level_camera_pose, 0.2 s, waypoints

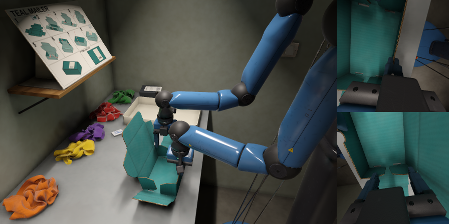R -3 645 862, 4 100 -1, -98 4 21, 74. L 55 666 719, 5 98 21, 97 0 -23, 3. Base. Camera 1548, 0 48 87, 100 -1 0
R499661465504600499402504521074 L514667430505598521597500477003 B500500500

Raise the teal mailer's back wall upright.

R503663465502600500402502521074 L513668430504598520598500479000
